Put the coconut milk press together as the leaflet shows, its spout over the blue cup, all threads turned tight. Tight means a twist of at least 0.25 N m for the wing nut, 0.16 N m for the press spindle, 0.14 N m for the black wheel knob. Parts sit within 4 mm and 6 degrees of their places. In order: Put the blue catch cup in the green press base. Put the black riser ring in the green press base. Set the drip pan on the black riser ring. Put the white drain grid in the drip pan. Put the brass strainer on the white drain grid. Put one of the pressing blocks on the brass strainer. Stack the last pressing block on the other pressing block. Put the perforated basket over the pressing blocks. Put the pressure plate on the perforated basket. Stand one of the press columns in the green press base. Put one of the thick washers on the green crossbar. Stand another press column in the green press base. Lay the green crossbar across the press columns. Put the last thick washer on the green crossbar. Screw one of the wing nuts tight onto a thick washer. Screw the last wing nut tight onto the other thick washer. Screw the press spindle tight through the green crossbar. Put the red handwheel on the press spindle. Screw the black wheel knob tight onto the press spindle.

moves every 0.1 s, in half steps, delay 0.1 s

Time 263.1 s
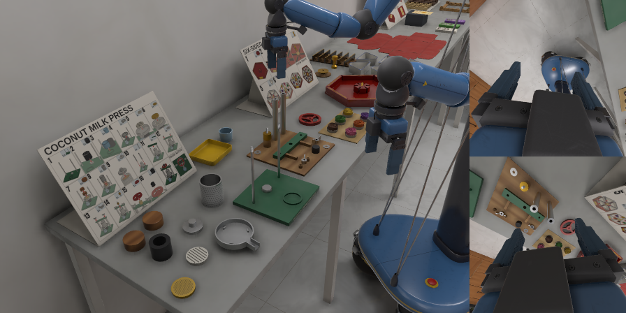C532 R529633592500600500478500597094e604599604 L583647467500600500478500597094e654611497

hold
B501502500
B504507499
B507515497
B511523496
B514530495
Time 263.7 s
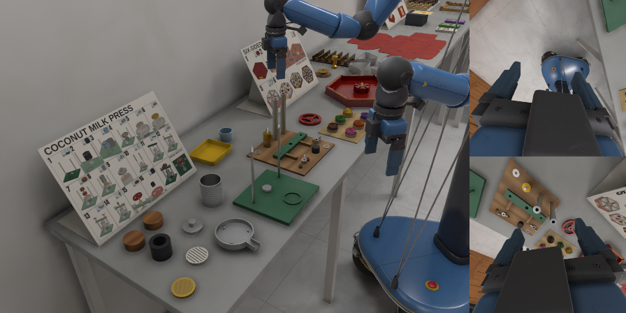C532 R528633590500600499478500598094e603599601 L582647464500600499478500598094e653611493

B517536494
B520542492
B523547491
B525551490
B527554490
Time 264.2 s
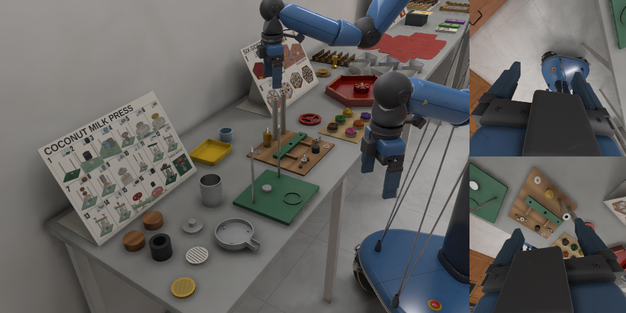C532 R523633569500600500481500598094e599599580 L573647442500600500481500598094e646611472

B529557490
B530560489
B530562489
B530562489
B530562489
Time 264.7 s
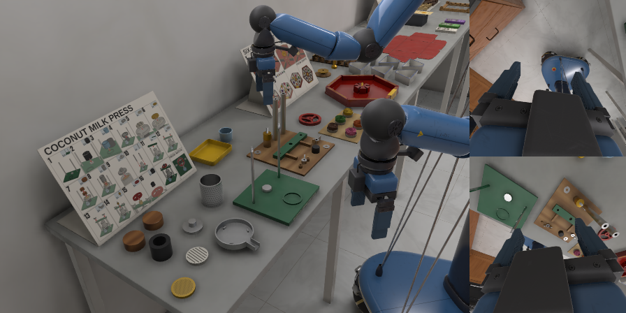C532 R514633540500600500485500599094e591599549 L559647411500600500485500599094e634611438

B530560489
B528558489
B527555490
B525552491
B523547492
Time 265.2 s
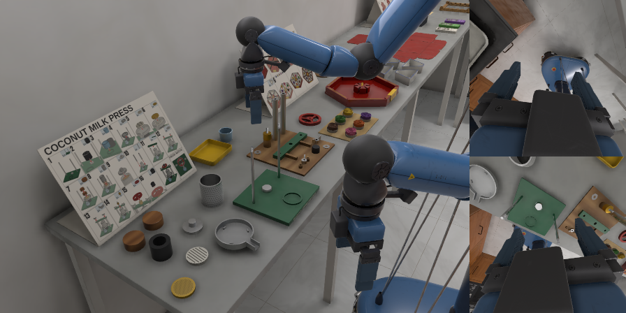C532 R505633511500600500489500599094e582599517 L544647381500600500489500599094e620611405

B520542492
B518536493
B515529494
B511523496
B507516497
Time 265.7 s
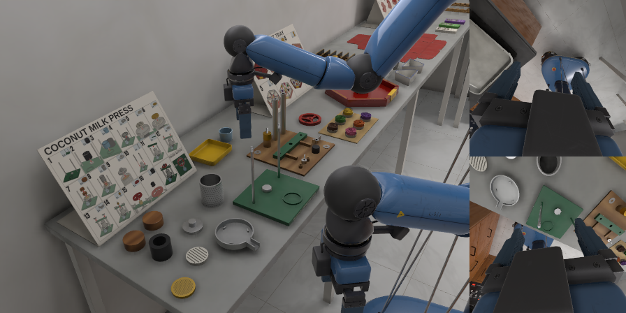C532 R498633494500600500492500600094e574599496 L534648362500600500492500600094e609611383

B504509499
B502502500
B504498500
B508495499
B514494499
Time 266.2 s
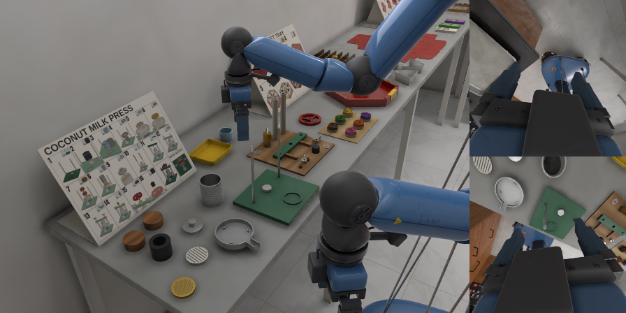C532 R496633492500600500492500600094e572599492 L532647360500600500492500600094e607611379

B518492499
B523491499
B526489499
B528488499
B530486499
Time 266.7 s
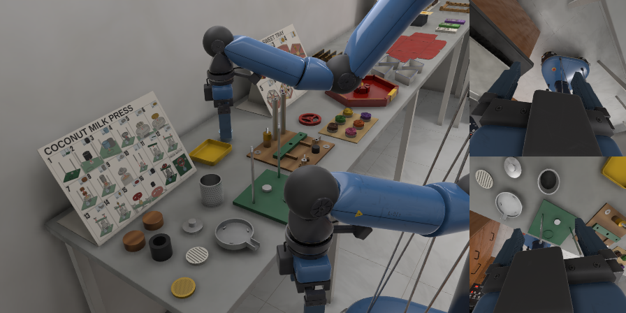C532 R484633497500600500493500600094e562599496 L519648365500600500493500600094e595611383

B531486498
B532485498
B532485499
B532486499
B530487499
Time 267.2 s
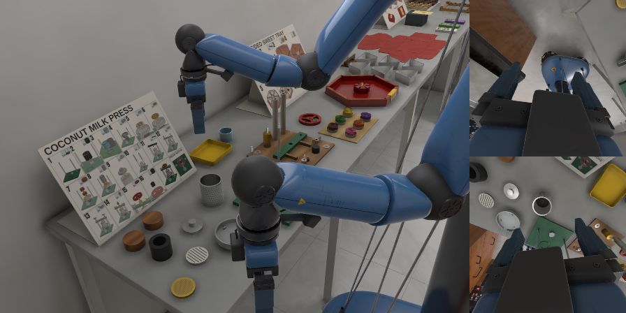C532 R466633505500600500493500600094e544599504 L501647373500600500493500600094e577611390

B528487498
B525488499
B522490499
B518492499
B514494499
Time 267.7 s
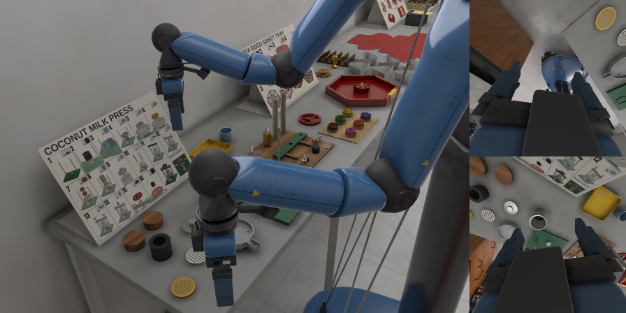C532 R452634511500600500494500600094e529599510 L485647379500600500494500600094e562611396

B510496500
hold
L504498498
hold
R504496500
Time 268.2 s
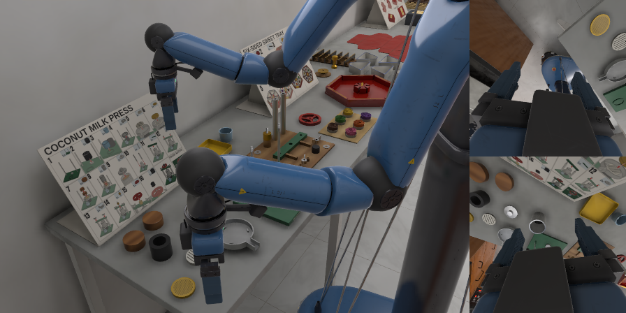C532 R448634512500600500494500600094e524599511 L482648380500600500494500600094e557611397

hold
hold
hold
hold
hold
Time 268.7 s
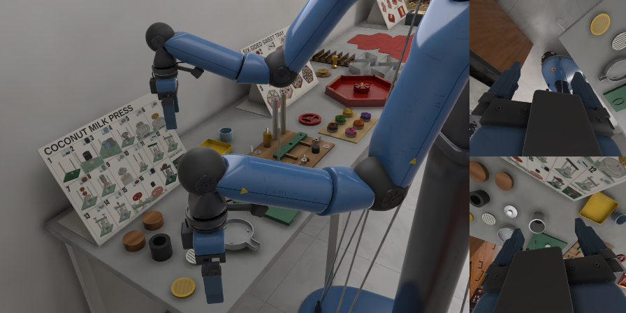C532 R448634512500600500494500600094e525599511 L482647380500600500494500600094e557611397

hold
R507504510500498500500
R510514526500496500479
R518526547500494500500
R526536567500492500500
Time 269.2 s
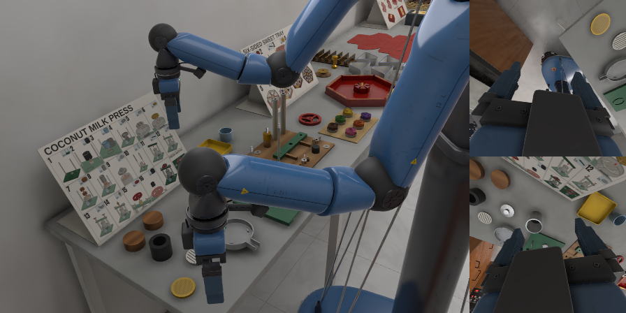C532 R450635516500600500492500600094e526600512 L482647380500600500494500600094e557611397

R532544580500488500500
R536546585500488500500
R537546586500488500500
R536546585502488499500
R536546585502488499500
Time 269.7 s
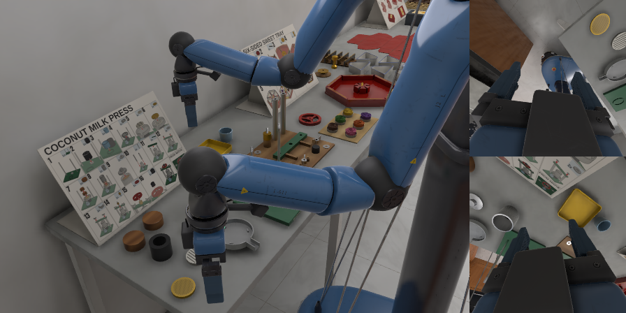C532 R459648539500600499481501598073e534605520 L482647380500600500494500600094e557611397

R535546585500488500500
R536548587500488500500
R536548587500488500500
R537546586502488499500
R536546585503488501500
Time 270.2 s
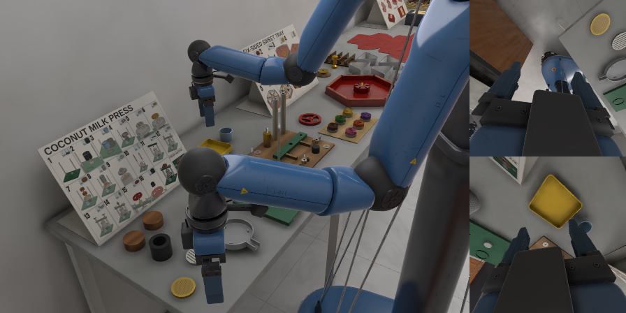C532 R469661562501600499469501595073e540606527 L482647380500600500494500600094e557611397

R536548585501486502500
R534546584500486500500
R529544575502488499500
R526544563503490501500
R521540548501492502500
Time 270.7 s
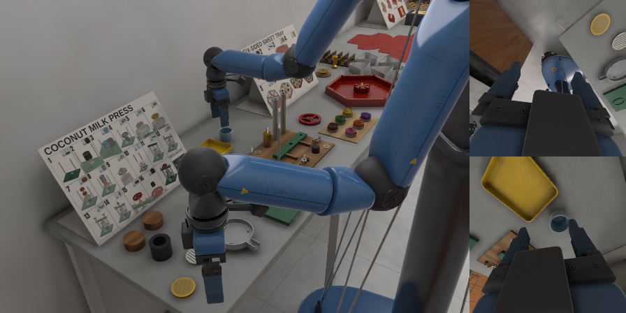C532 R478675585501600500458501591073e540604536 L482647380500600500494500600094e557611397

R517532534501494502500
R510524520503496501500
R504516509502496499500
R502506504500498500500
hold
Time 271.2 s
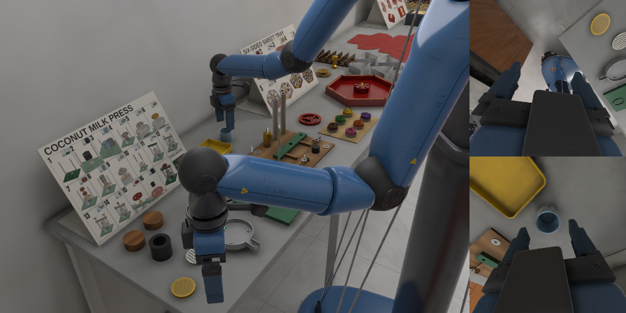C532 R481682591500600500453500588073e539602541 L482647380500600500494500600094e557611397

R500500500
hold
hold
R499508498
R499518498
R499530498
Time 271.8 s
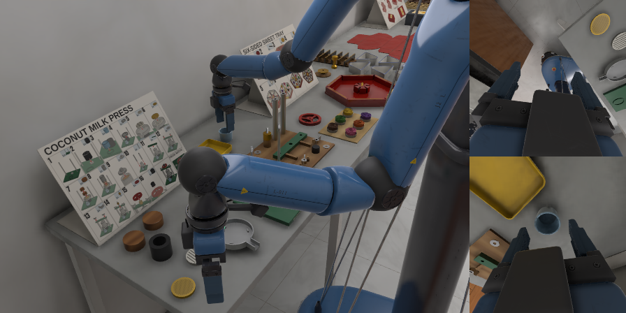C532 R481683591500600500453500588073e539601542 L482647380500600500494500600094e557611397

R499540498
R499540498
R500532500
R500520500
R502512499
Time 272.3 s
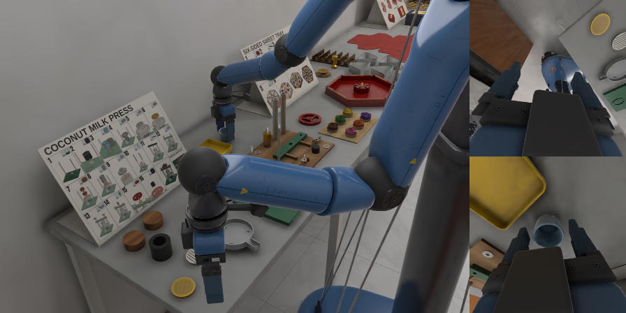C532 R481693591500600500453500588073e535598545 L482647380500600500494500600094e557611397

R500504500
hold
R500500500
R500500500500500500475
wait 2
R502500499
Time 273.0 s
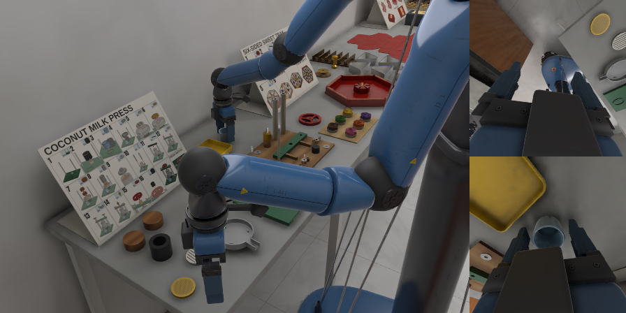C532 R480694591500600500453500588073e534597546 L482647380500600500494500600094e557611397

hold
hold
hold
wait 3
R500492500
R500480500
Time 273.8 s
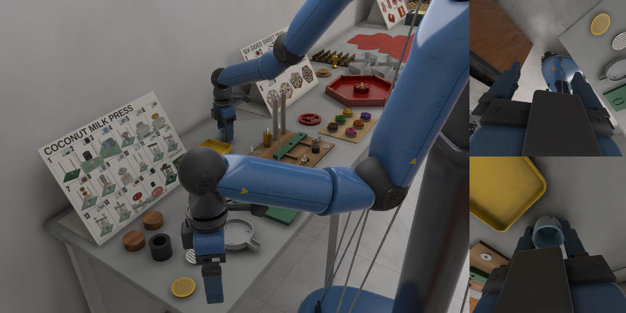C532 R481694591500600500453500588051e534597545 L482647380500600500494500600094e557611397

R501464493
R501448479499500498500
R499436456
R495432436
R494442419
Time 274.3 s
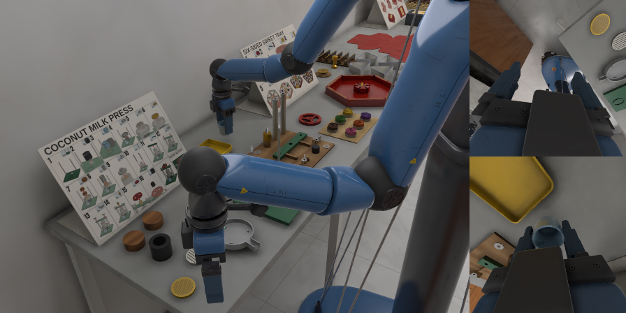C532 R481683586500600500453500588051e541603538 L482647380500600500494500600094e557611397

R489454408499500498500
R486464402
R488470401
R488474401
R487474400
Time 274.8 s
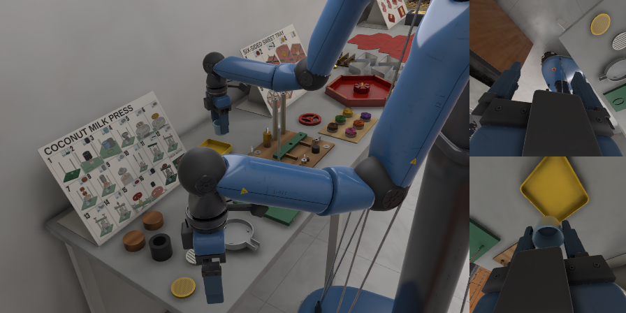C532 R478670561501600500453500588051e548610525 L482647380500600500494500600094e557611397

R487474400
R487474400
R487476400
R487476400
R488474401499500503500
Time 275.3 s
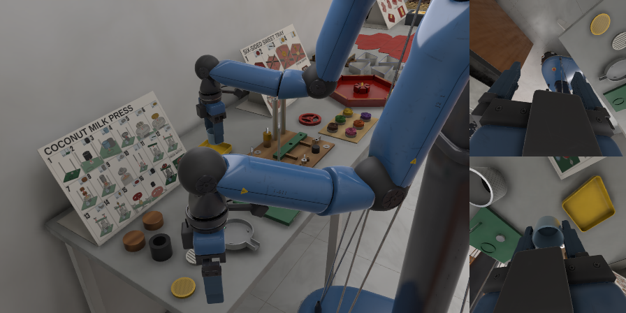C532 R475663534501600500453500588051e552611516 L482647380500600500494500600094e557611397

R489474403
R490478410
R489480421
R492482437
R494486452
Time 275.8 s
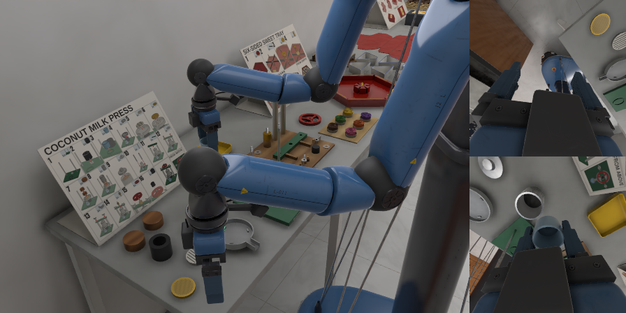C532 R472657508500600500453500588051e551611510 L482647380500600500494500600094e557611397

R496492469
R498496481
R500498491
R501498497
hold
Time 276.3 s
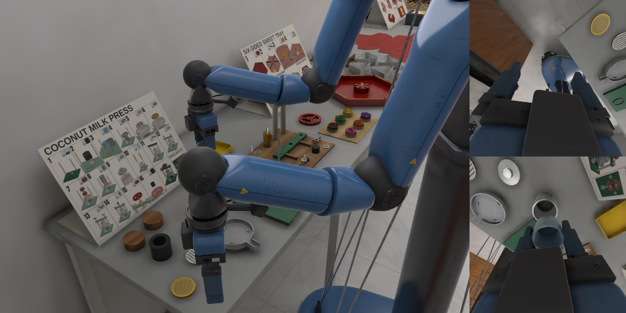C532 R471655500500600500453500588051e549611508 L482647380500600500494500600094e557611397

hold
hold
B499501494
B498503482
B496506470
B494509459
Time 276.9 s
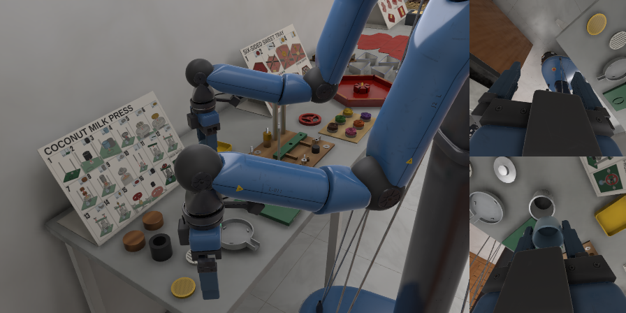C532 R473655504500600500457500590051e551611509 L480647383500600500497500600094e556611398

B493511449
B492512440
B491514433
B490515429
B490515426
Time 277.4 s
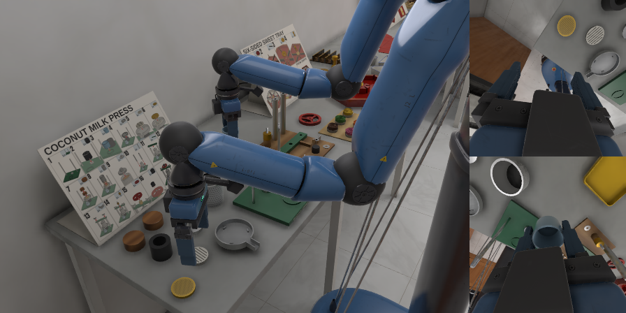C532 R491655524500600500477500597051e566611511 L471647404500600500519500598094e549611402

B491515425
B491515426
B491514430
B491513436
B493512443
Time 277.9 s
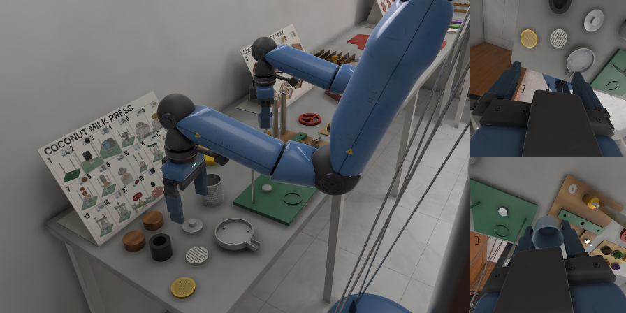C532 R518655543500600500505500600051e588611510 L466647434500600500546500589094e540611410

B494510452
B495507463
B496505474
B498503486
hold
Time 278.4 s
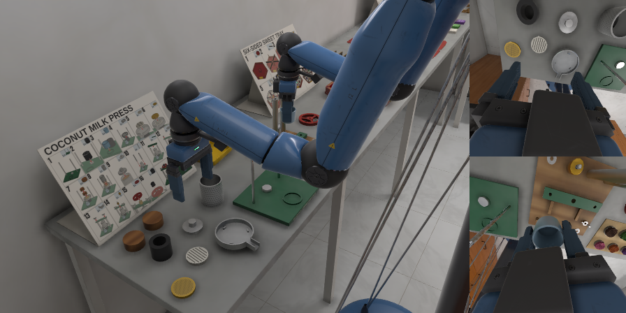C532 R535655550500600500520500598051e600611506 L467647449500600500559500581094e536611415

hold
hold
hold
hold
R512498492 L492508497
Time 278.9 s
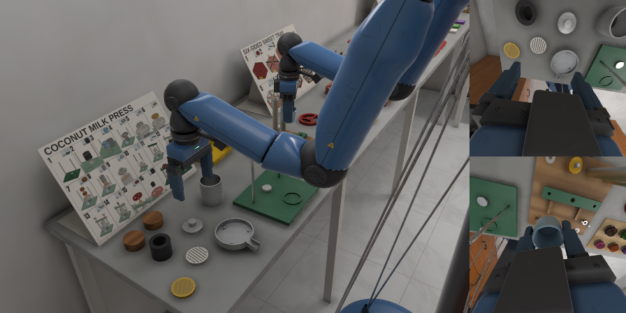C532 R535655550500600500520500598051e600611506 L467647450500600500559500581094e536611415

R526498481 L479522497500498500484
R545500465 L462542494
R562500454 L445560491500496500500
R569500449 L435570489
R567500450 L433574490501496502500
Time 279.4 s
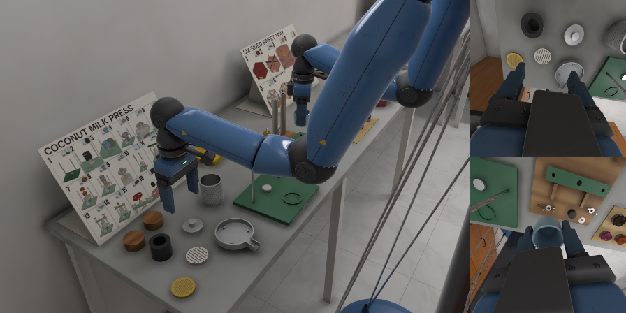C532 R546655542500600500520500598051e610613500 L457658448501600500557500582078e531609416

R556500460 L438572492501494502500
R543500470 L446568493
R528500480 L458558496501498502500
R516500488 L471546496501498502500
L483530497
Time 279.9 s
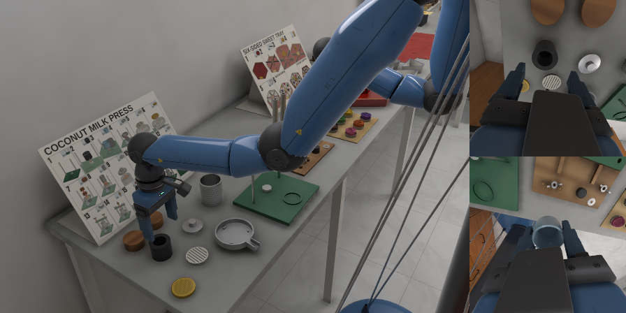C532 R558655533500600500520500598051e623615490 L443677446501600500554499584078e517603419

R504500498 L493518499498498501500
L497508499
L500502500
R500498500
hold
L500500500
L500508500
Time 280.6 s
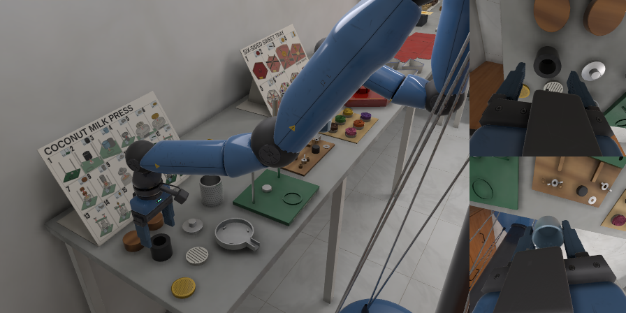C532 R559655532500600500520500598051e624615490 L441681446500600500553500585078e514601420

L500518500
L500532500
L500540500
L500538500
L498532501
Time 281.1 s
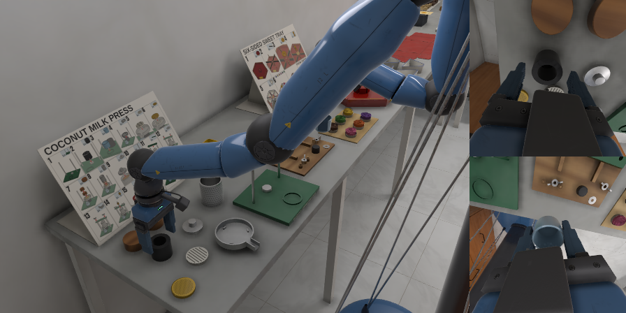C532 R559655532500600500520500598051e624615490 L441687446500600500553500585078e511599421

L500522500
L500512500
hold
hold
L502500499501500502465
